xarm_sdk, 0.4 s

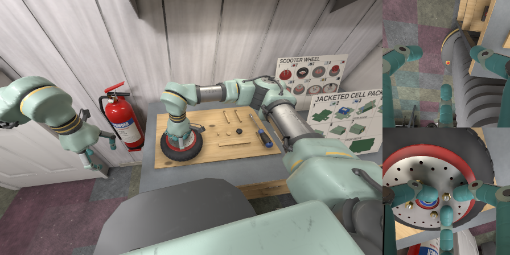R 439 -44 76, 0 0 -100, -47 88 0, 22, tips 0 -20 132, 16 9 133, -16 10 133. L 393 241 148, 1 0 -100, 54 -84 0, 70, tips 0 43 147, 37 -21 147, -37 -21 147. Base. Head -13 49. Camera 102 -15 562, 63 -14 -76, -22 -98 0
right.set_servo_cartesian([438.8, -43.6, 75.8, -179.8, -0.2, -152.2])
right.set_gripper_position(133)
right.move_thumb(0.0, -20.2, 131.9)
right.move_index(16.3, 8.6, 133.0)
right.move_middle(-16.1, 9.8, 133.1)
left.set_servo_cartesian([393.2, 241.3, 148.5, 179.8, -0.2, 32.8])
left.set_gripper_position(416)
left.move_thumb(0.0, 43.1, 146.6)
left.move_index(37.1, -21.4, 147.0)
left.move_middle(-36.7, -21.2, 146.8)
base.move(0.0, 0.0, 0.0)
head.move(-12.6, 49.3)

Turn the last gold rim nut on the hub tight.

right.set_servo_cartesian([438.8, -43.5, 98.6, -179.9, -0.2, -152.2])
right.move_thumb(0.0, -19.2, 132.6)
right.move_index(16.4, 8.6, 133.0)
right.move_middle(-16.0, 10.2, 133.1)
left.set_servo_cartesian([393.3, 241.2, 148.5, 179.8, -0.2, 32.7])
left.set_gripper_position(418)
left.move_index(37.4, -21.5, 147.0)
left.move_middle(-36.9, -21.0, 146.8)
